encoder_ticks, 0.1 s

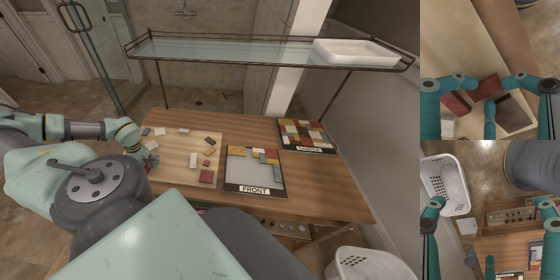R joints 91 59 -77 130 -124 125 118, 367 -264 235, 0 0 -100, 0 100 0, 142, tips 0 -82 147, 71 41 147, -71 41 147. L joints 86 118 -120 122 -128 72 -153, 134 546 25, 0 0 -100, -79 -62 0, 39, tips 0 27 133, 24 -14 133, -24 -14 132. Torso joints 325. Base. Head 47 46. Camera 78 60 621, 47 51 -72, 73 -68 0
3079,2720,1174,3531,632,3466,3396,142,0,-82,147,71,41,147,-71,41,147,3021,3387,686,3439,596,2863,308,39,0,27,133,24,-14,133,-24,-14,132,325,0,0,2048,2585,2568

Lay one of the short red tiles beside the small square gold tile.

3078,2720,1174,3532,632,3466,3397,142,0,-82,147,71,41,147,-71,41,147,3010,3380,680,3436,597,2842,323,40,0,27,133,24,-14,133,-24,-15,132,325,0,0,2048,2585,2568
